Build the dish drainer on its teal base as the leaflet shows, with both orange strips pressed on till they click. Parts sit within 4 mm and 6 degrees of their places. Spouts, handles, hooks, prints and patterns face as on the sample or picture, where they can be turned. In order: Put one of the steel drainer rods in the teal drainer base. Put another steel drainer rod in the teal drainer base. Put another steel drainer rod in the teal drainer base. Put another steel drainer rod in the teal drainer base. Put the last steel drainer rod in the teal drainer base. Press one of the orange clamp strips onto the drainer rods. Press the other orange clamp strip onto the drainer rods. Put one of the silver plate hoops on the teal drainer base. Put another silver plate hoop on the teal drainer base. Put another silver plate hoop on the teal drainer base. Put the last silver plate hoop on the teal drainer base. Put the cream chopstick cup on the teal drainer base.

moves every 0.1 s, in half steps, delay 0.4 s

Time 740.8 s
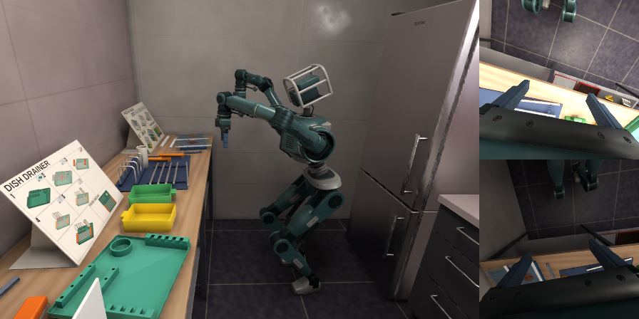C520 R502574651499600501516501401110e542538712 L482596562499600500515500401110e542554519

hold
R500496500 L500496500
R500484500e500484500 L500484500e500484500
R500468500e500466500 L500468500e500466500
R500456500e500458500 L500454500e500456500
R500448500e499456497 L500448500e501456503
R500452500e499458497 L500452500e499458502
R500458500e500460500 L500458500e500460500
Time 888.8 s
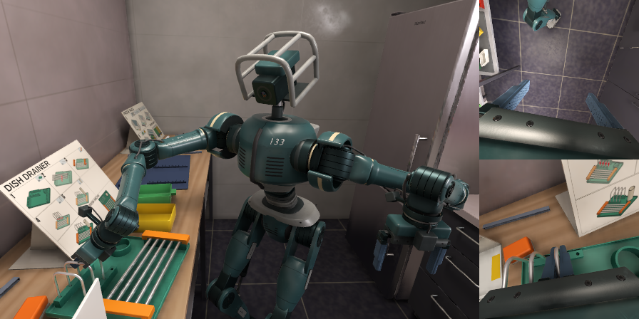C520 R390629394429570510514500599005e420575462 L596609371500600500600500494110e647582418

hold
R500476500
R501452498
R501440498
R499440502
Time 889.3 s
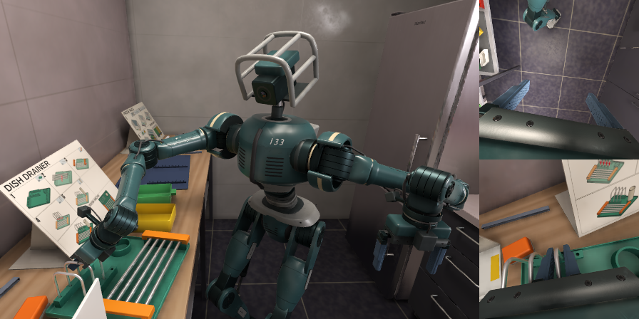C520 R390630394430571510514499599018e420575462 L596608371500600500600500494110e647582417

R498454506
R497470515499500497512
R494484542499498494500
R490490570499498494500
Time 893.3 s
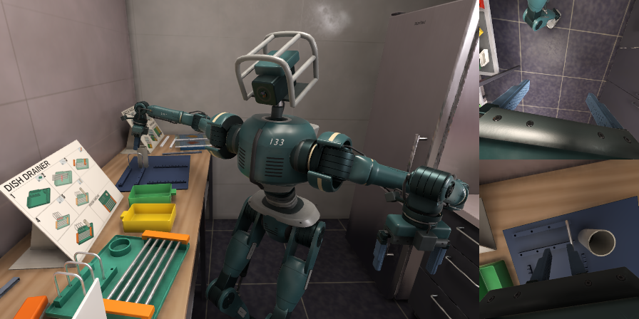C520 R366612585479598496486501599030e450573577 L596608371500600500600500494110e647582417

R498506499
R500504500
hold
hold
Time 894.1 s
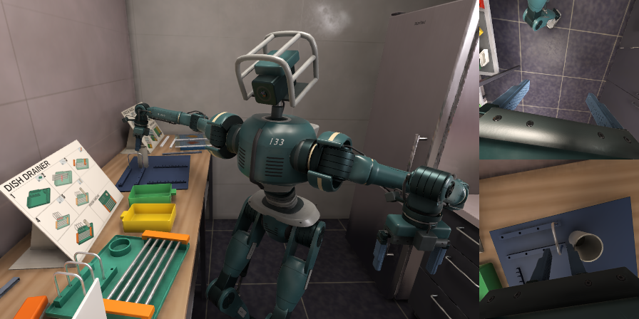C520 R366615588479598497486500599030e450573577 L596609371500600500600500494110e647582418

R445540493
R458538494
R476534496502500501500
R491532499
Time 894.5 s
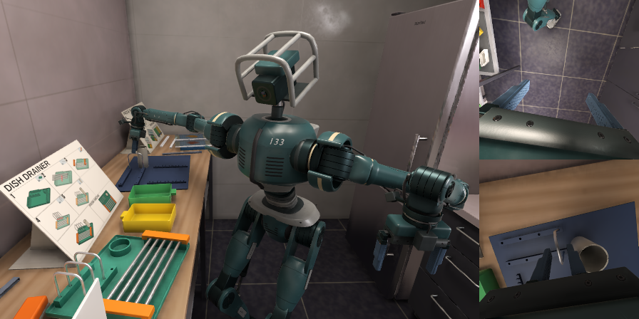C520 R358620587479598497485500599030e443573573 L596609371500600500600500494110e647582418

R498528499
R500516500
R500506500
hold
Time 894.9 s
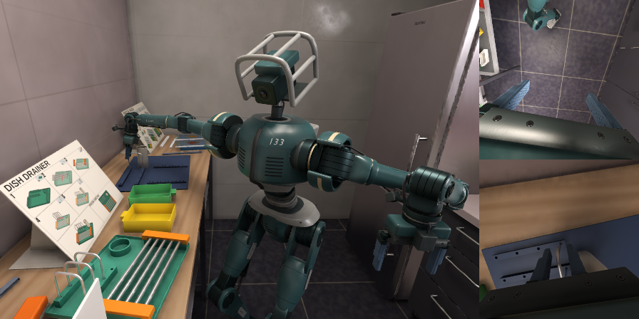C520 R352628586479598498485499599030e436574568 L596609371500600500600500494110e647582417

R500500500500500500470
hold
hold
hold
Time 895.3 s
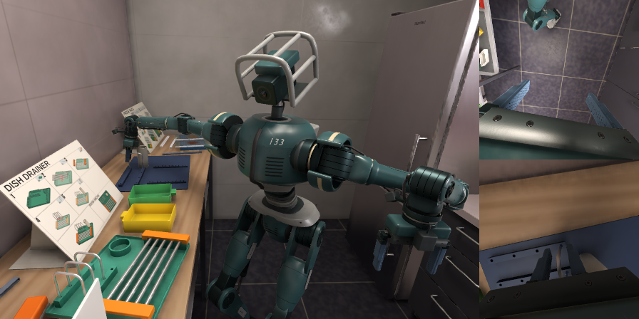C520 R352630586479598498485499599030e436574568 L596609371500600500600500494110e647582418

hold
hold
hold
hold
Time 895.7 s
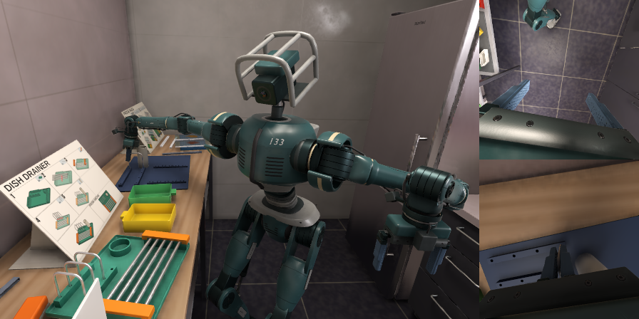C520 R352630586479598498485499599006e436574568 L596608371500600500600500494110e647582417

R500476500
R500454500e500496500
R503450495
R507456483
R519462457500502500500
R529466431498504499500
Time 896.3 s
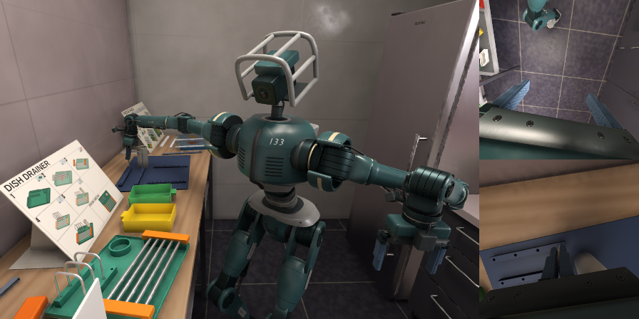C520 R352625586479598498485499599005e436573568 L596608371500600500600500494110e647582417

R537472414498504499500e533508522
R541480405498504499500e531510518
R542486400498504499500e524504514
R542490400498504499500e516502508
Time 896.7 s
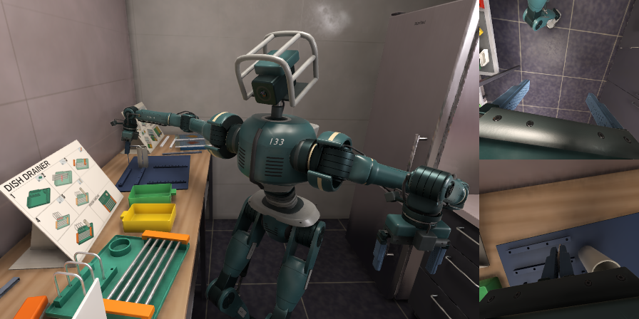C520 R355617579478598499486498599005e439573571 L596608371500600500600500494110e647582418

R542492400498506499500e505502503
R540494399e498502499
R538496398497504498500e490504493
R538496398497504498500 Le498500499
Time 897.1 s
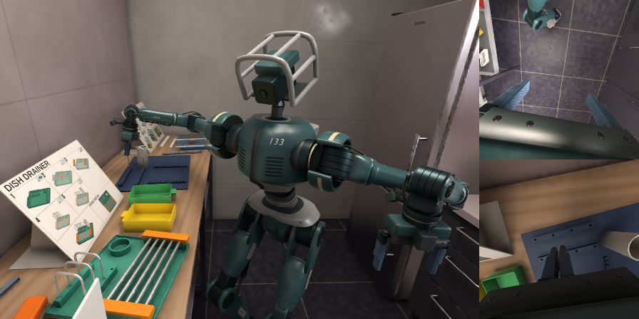C520 R364612556478598500490498599005e447574575 L596608371500600500600500494110e647582418

R538498398498504499500
R537496400498504499500
R535496399498504499500
R535498399498506499500
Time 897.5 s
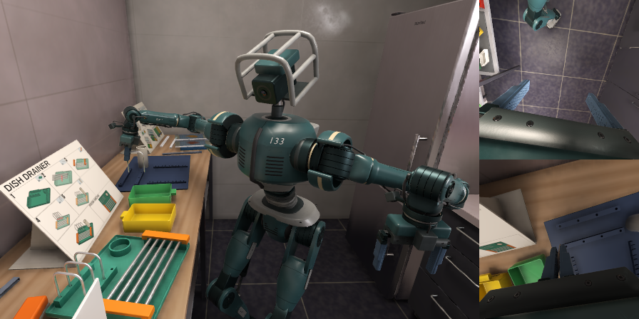C520 R373611534478598500494499600005e446575574 L596609371500600500600500494110e647582418

R534500401
R534500401499504497500
R534500401499506497500
R533500399500506500500
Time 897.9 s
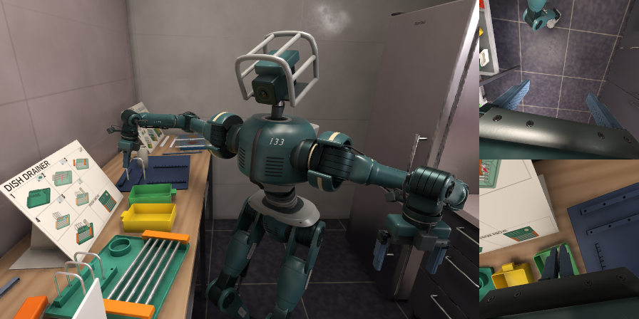C520 R381610512478598500498499600005e438572569 L596608371500600500600500494110e647582417

R533500399
R532502401498504499500
R530502400498506499500
R528502399
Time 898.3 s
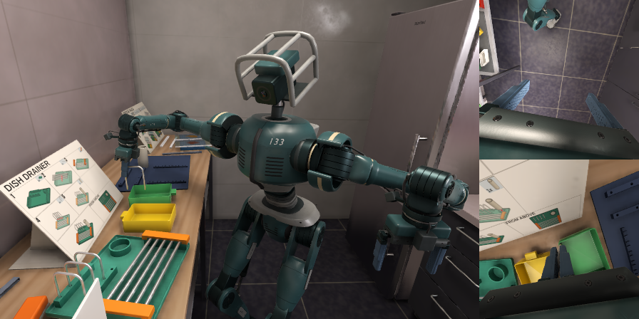C520 R387610492479598501501499600005e428570562 L596608371500600500600500494110e647582417

R528502399500504500500e459484406
R528502399500506500500
R528502399
R528506399498504499500
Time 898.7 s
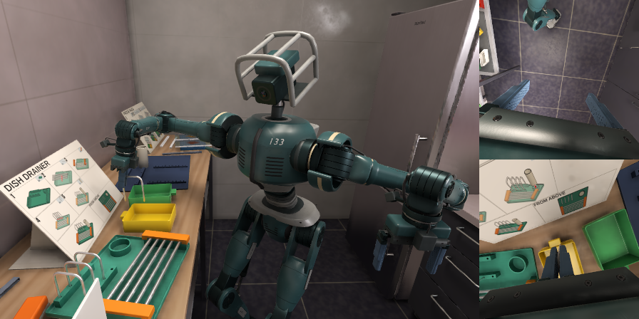C520 R394610467479598502505499600005e413567540 L596608371500600500600500494110e647582417

R526506399497506501500
R524506398
R524508398499504502500
R523510403
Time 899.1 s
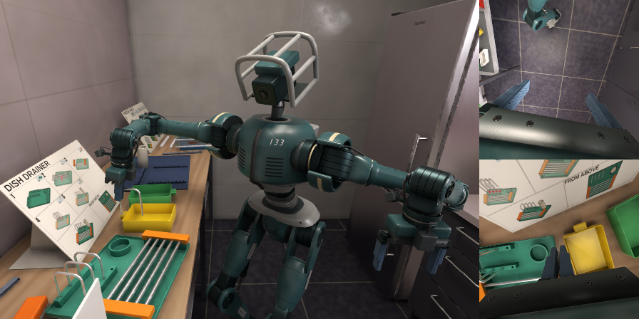C520 R400611444479598503509499600005e406564517 L596608371500600500600500494110e647583417

R519514417498504499500
R514514435498504499500
R509516458
R504518479
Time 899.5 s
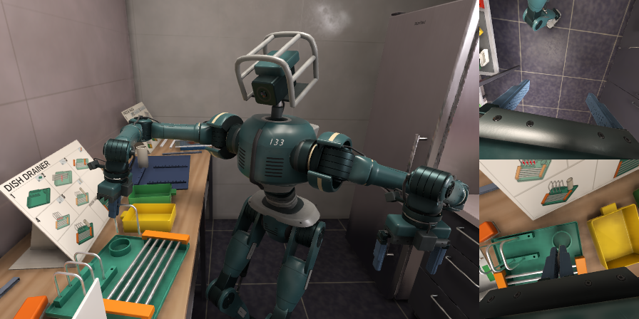C520 R405612424479598503512499599005e406564500 L596608371500600500600500494110e647583417

R502514494
R500510500
hold
R500502500
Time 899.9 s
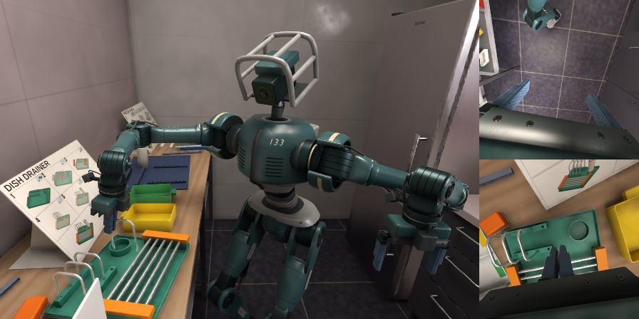C520 R408616412479598503514500599005e408565485 L596609371500600500600500494110e647583417

R500502500
hold
hold
hold
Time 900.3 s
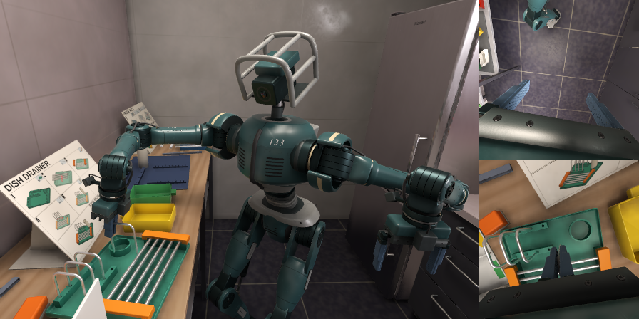C520 R408618411479598503514500599005e409566484 L596609371500600500600500494110e647583417

R481504492
R463510483
R455514478e506500480
R452514475501500503500
R453512476
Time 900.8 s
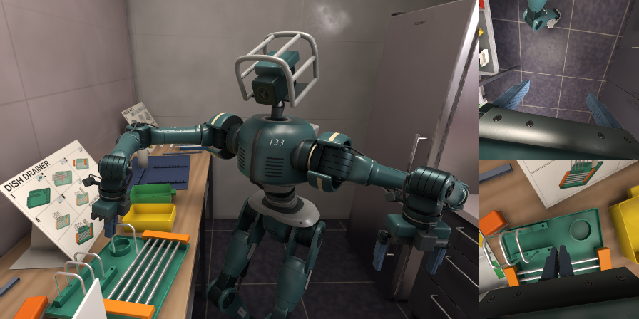C520 R407618411479598503513500599005e409566484 L596609371500600500600500494110e647583417

R457514479
R468512486
R486514493
R495516497
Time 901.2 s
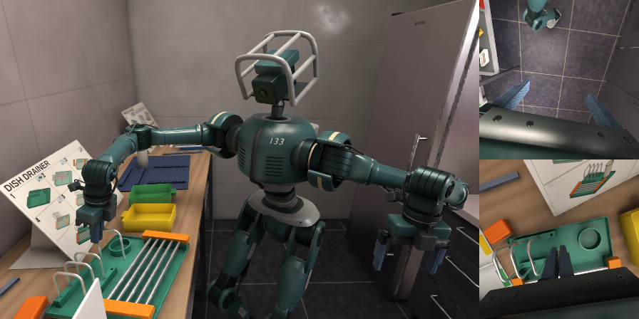C520 R397621406479598504514499599005e410567479 L596609371500600500600500494110e647582418

R498516499
R499516502
R499516502
R500512500
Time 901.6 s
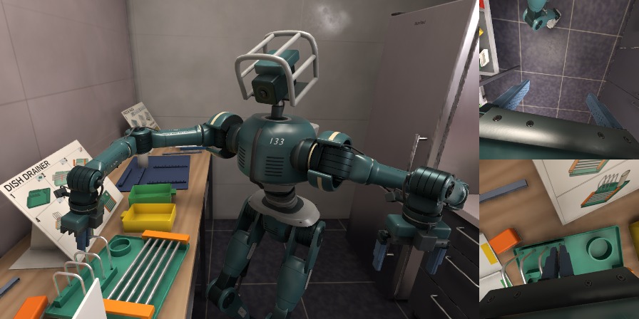C520 R392624404479598503514500599005e411568476 L596609371500600500600500494110e647582418

hold
hold
hold
R500508500
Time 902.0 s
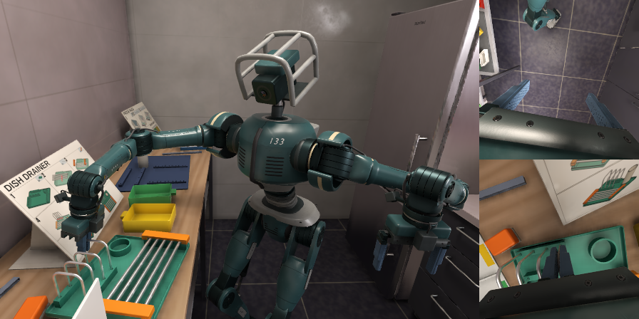C520 R392627403479598503514500599005e411570476 L596609371500600500600500494110e647582418

R499516502
R499520502
R499518502
R500514500
hold
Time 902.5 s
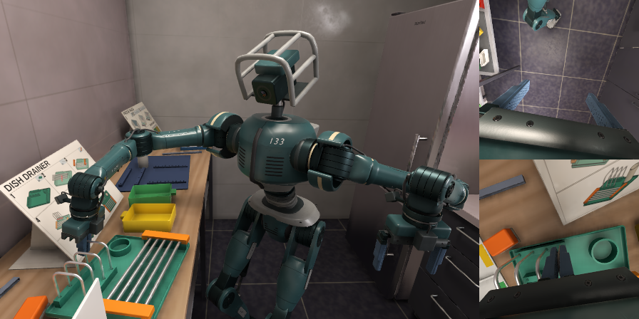C520 R392629403479598503514500599005e411571476 L596609371500600500600500494110e647582418

hold
R499508502
R499502502501500498513
hold
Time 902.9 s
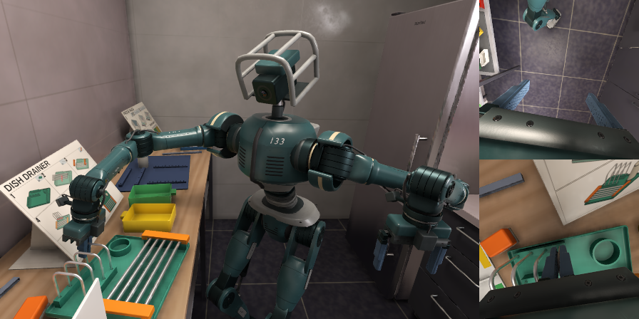C520 R392630403478598503514500599005e411571476 L596609371500600500600500494110e647582418

hold
hold
hold
hold
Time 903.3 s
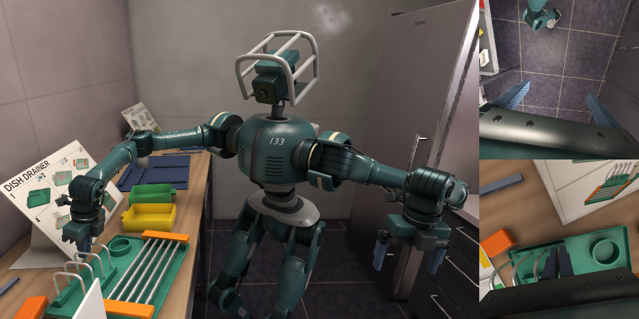C520 R392630403479598503514500599005e411571476 L596609371500600500600500494110e647582418

hold
hold
hold
R501474498
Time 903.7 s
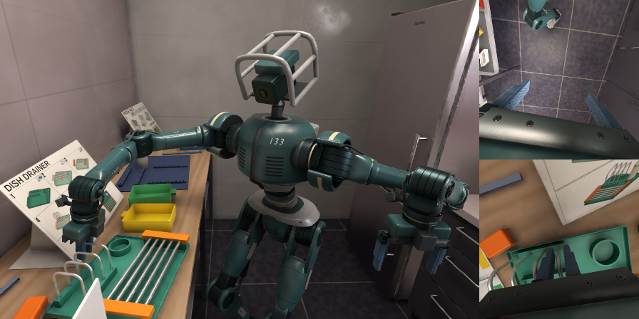C520 R391630404479598504514499599018e411571476 L596608371500600500600500494110e647582418

R501450498
R500440500
R499440502
R496446509500498500500
R496454524501498503540
R492464552501498503540
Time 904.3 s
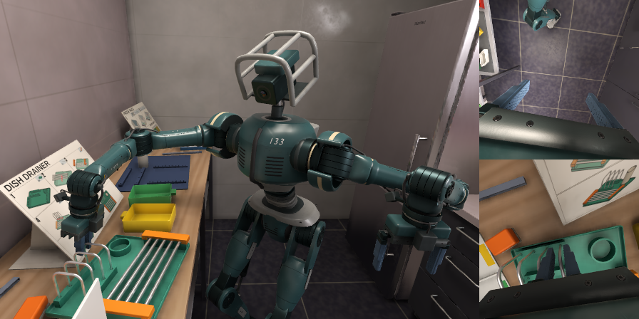C520 R392625403479598503514499599018e411569476 L596608371500600500600500494110e647582418

R488474581501498503540
R484482597499496504540
R484490604499496504540
R486496605501496503532
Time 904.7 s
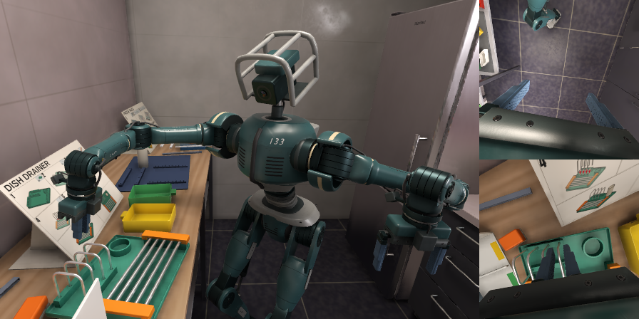C520 R391611407478597503512500599026e409563483 L596609371500600500600500494110e647582418

R486498605502496504500
R483498606502496504500
R484500604502496504500
R484500604501496503500
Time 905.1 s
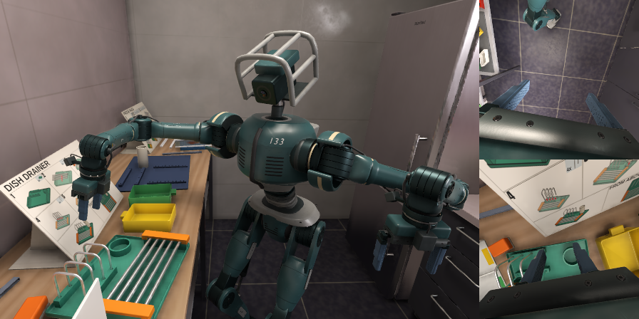C520 R388608429474597502510501600062e405563506 L596609371500600500600500494110e647582418

R484500604499496504500
R484498604501496506500
R483498606502496504500
R484500604501496503500
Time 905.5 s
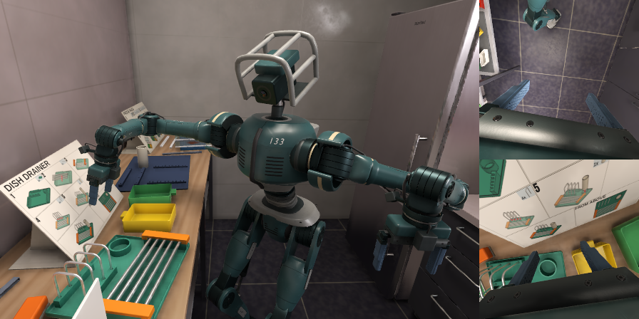C520 R385608453471596502506500600080e409565529 L596609371500600500600500494110e647582418

R484500604499496504500
R484498604501496506500e564524578 Le502500501
R483498606501496506500
R482500603499496504500
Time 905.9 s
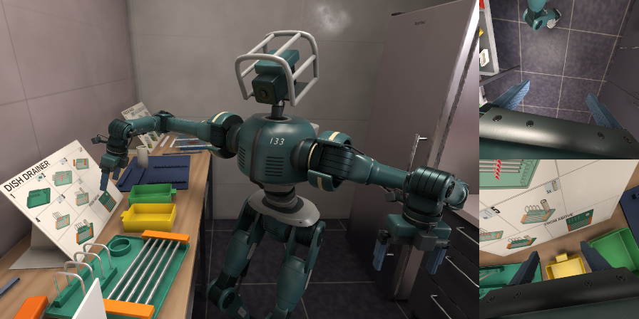C520 R381608474468595501504500600080e416567546 L596609371500600500600500494110e647582418

R484500604501496506500
R483498606501496506500
R483498606499496504500e567520540
R483500606499496504500e565522533
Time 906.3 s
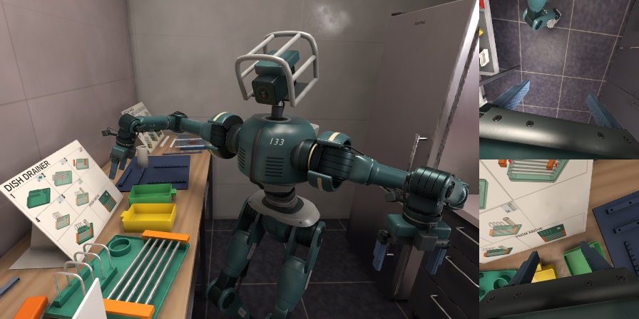C520 R378608497464593500500500600080e430572563 L596609371500600500600500494110e647582418

R484500604501496506500e559516527
R484498604501496506500e553514521
R483498606501496506500e545512515
R483498606501496506500e540510512
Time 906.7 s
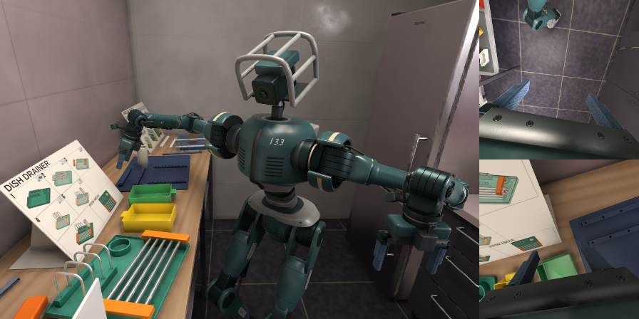C520 R374608524461592498496501600080e450577576 L596609371500600500600500494110e647582417

R484498604501496506500e531510508
R484498604499496504500e523508505
R483500606499498504500e515508503
R483500606501496506500
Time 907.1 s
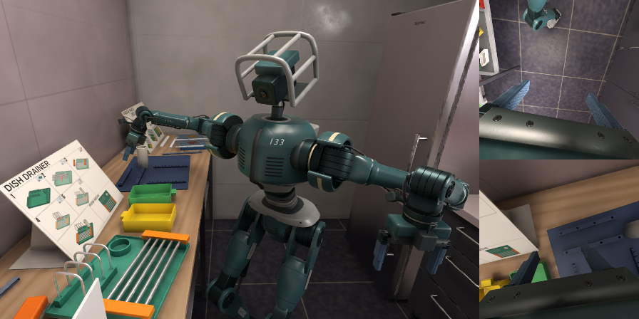C520 R371608547458591497493500600080e461579580 L596609371500600500600500494110e647582417

R484500604501496506500
R484500604501496506500
R483502602501496506500e482500495
R488506588e478502493
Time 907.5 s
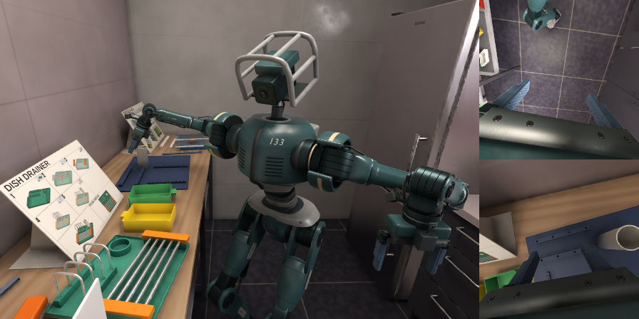C520 R368607571455589494490501600080e464581581 L596608371500600500600500494110e647582418

R490508570501498503500
R492510545
R495514523
R497514508502500501500
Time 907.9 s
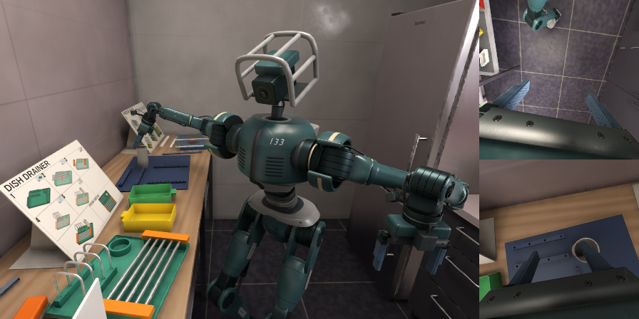C520 R365608593452587492487501599080e461580580 L596609371500600500600500494110e647582418

R499510502
R500506500
R500504500
hold
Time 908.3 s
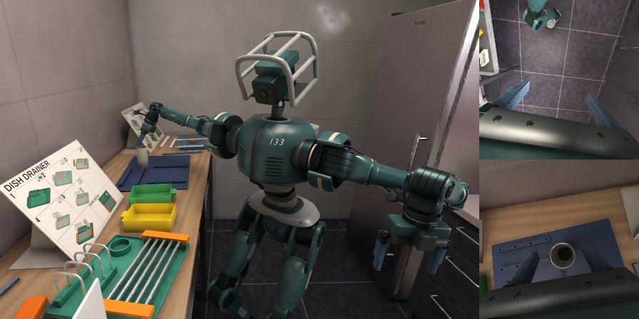C520 R363611602451587492486501599080e458580579 L596609371500600500600500494110e647582417

hold
hold
R497520498
R493540496499498502500
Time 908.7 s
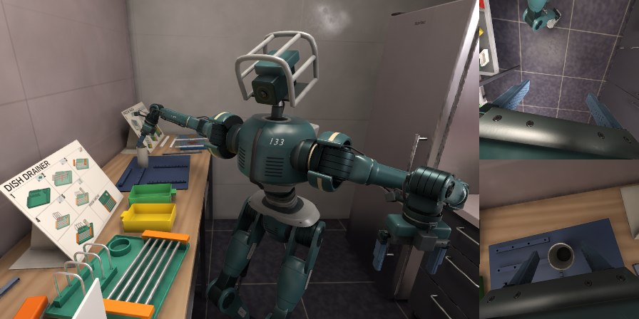C520 R363612602450587492486501599080e459581579 L596609371500600500600500494110e647582417

R495546497
R498540499500500500500
R500538500
R501538503
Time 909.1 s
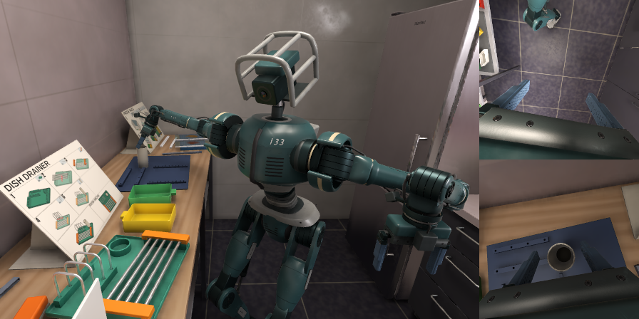C520 R362617602450586492485501599080e458582579 L596609371500600500600500494110e647582417

R501536503e501518496
R500530500e499518494
R501516498
R500504500
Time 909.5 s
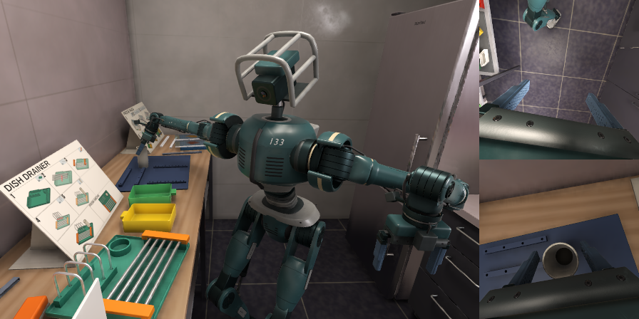C520 R362625602450586492485501599080e459586578 L596609371500600500600500494110e647582417

hold
hold
R500500500500500500471
hold
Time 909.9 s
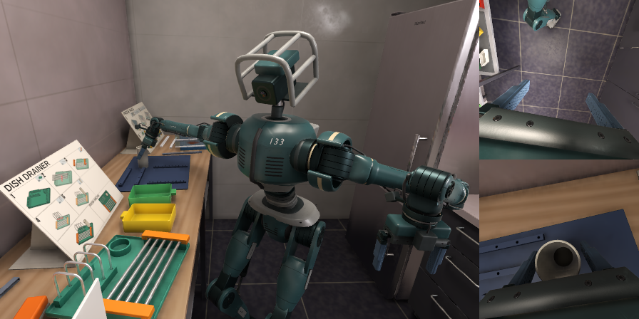C520 R362630602450586492485501599080e459588577 L596609371500600500600500494110e647582418

hold
hold
hold
hold
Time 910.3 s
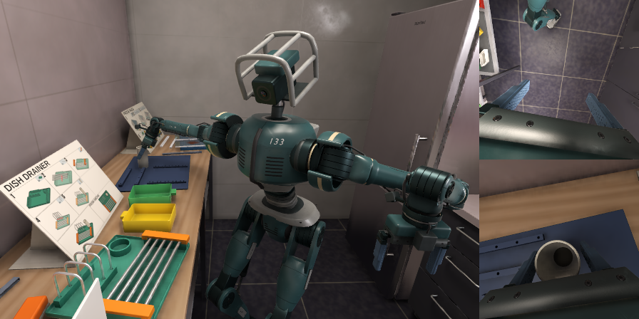C520 R362630602450586492485501599069e459588577 L596609371500600500600500494110e647582418

hold
R500500500500500500495
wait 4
R500476500
R499452497
R499438490
R502436482
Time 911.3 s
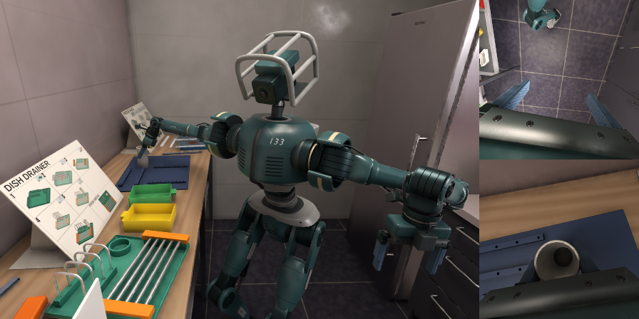C520 R362630602450586492485501599055e459588577 L596609371500600500600500494110e647582418

R507440457500502500500e514490507
R510444430500504500500
R512452412500504500500
R515462405498504499500
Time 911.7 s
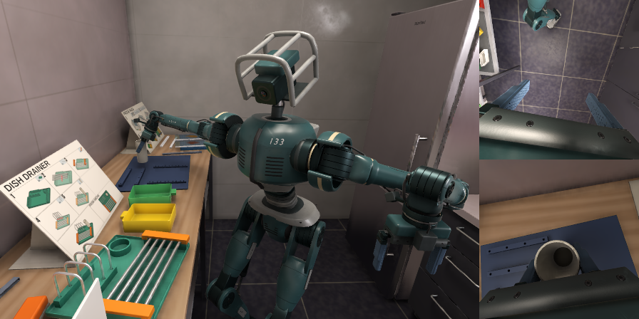C520 R362617600450586492485501599055e459583579 L596608371500600500600500494110e647582418

R516472400497504501500e512500503
R516476396498504499500e504502501
R517480394498504499500e496496499
R519484395e491494499
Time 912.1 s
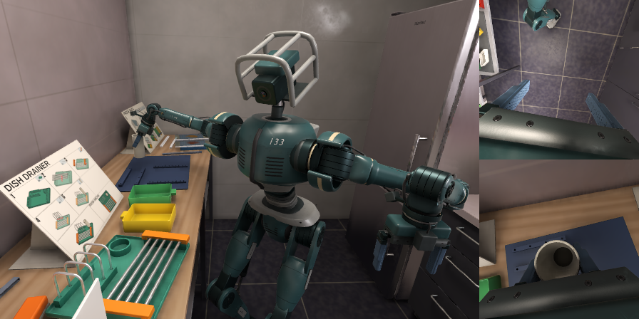C520 R364607584450586494488500599055e463582580 L596609371500600500600500494110e647582418

R519488398500504500500e485494497
R521488396e477492495
R521490396498504499500e469488492
R522494397498506499500e463484490
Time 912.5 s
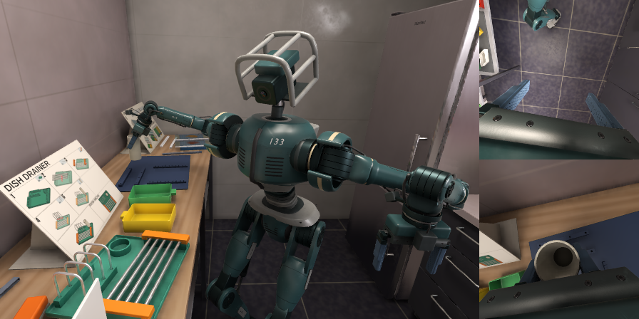C520 R368602562450586495492500600055e464581581 L596609371500600500600500494110e647582418

R523496396e455488485
R523494396498504499500e445488478
R525496397498504499500e442484476
R527500398500504500500e434484466
